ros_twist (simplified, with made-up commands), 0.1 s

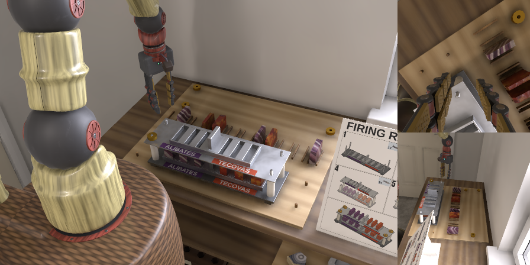R 550 135 164, -1 -1 -100, 85 -53 -1, 42. Base. Camera -388 -516 956, 67 38 -63, 44 -90 -8

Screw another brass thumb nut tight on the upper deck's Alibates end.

twist: {linear: {x: 0.202, y: 0.030, z: -0.080}, angular: {x: 0.00, y: 0.02, z: -1.17}}
gripper: {position: 0.042}
cmd_vel: {linear: {x: 0.000, y: 0.000}, angular: {z: 0.00}}
